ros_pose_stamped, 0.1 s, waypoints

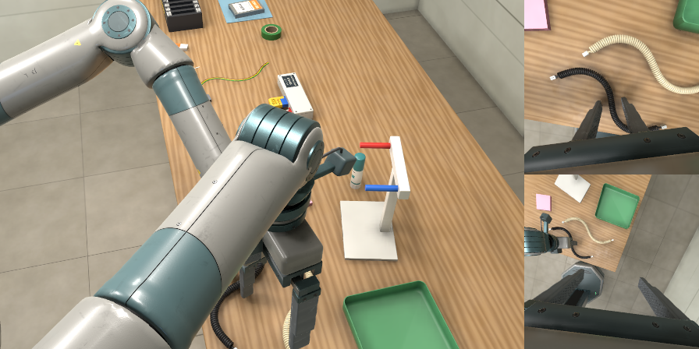R 504 -331 361, 0 0 -100, 0 -100 0, 128. L 552 -82 22, 0 0 -100, 14 -99 0, 46. Camera 316 -699 1009, 29 63 -72, 91 -42 0
right_pose: {position: {x: 0.5035, y: -0.3314, z: 0.3607}, orientation: {x: -1.000, y: 0.000, z: 0.001, w: 0.001}}
right_gripper: {position: 0.1280}
left_pose: {position: {x: 0.5524, y: -0.0819, z: 0.0224}, orientation: {x: -0.997, y: -0.072, z: -0.002, w: 0.000}}
left_gripper: {position: 0.0460}

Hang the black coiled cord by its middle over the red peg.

right_pose: {position: {x: 0.5033, y: -0.3308, z: 0.3611}, orientation: {x: -1.000, y: 0.000, z: 0.001, w: 0.001}}
left_pose: {position: {x: 0.5514, y: -0.0822, z: 0.0159}, orientation: {x: -0.997, y: -0.072, z: 0.003, w: 0.001}}
